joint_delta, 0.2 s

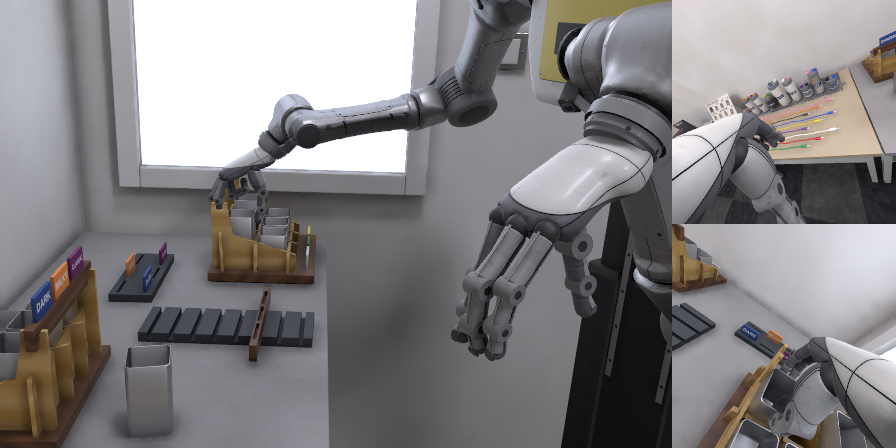R joints -33 41 20 103 37 -46 22, 288 -697 124, 2 3 -100, 85 -53 0, 52, tips 13 16 134, 26 83 136, 7 84 135, -11 47 60. L joints 7 -2 -17 144 -12 -115 10, 445 199 322, 0 0 -100, -100 0 0, 104, tips 9 10 133, 25 -112 135, 6 -113 135, -11 -113 131. Torso joints 874. Base. Camera 852 540 560, -51 -80 -31, -85 53 4

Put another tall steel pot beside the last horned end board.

R502498499498497501500485t498523496i499489498m500488497r500499500 B500500500
